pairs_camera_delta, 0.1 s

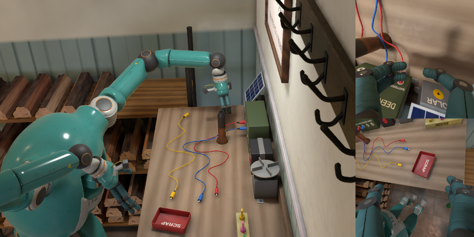R -148 225 1505, 56 50 66, 17 72 -68, 126, tips 0 -75 146, 12 74 147, -12 74 147. L 207 -25 2053, 18 92 34, -6 -33 94, 29, tips 0 24 130, 12 -22 130, -12 -22 131. Base. Camera 1141, -8 -85 -52

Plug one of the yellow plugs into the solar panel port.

R: position x=+0 y=+0 z=+0 | L: position x=-52 y=-9 z=+29 rotation rx=+2.3 ry=-11.8 rz=-5.6 grip=+1 thumb thumb_x=+0 thumb_y=+0 thumb_z=+0 index index_x=+0 index_y=-1 index_z=+0 middle middle_x=+0 middle_y=-1 middle_z=+0
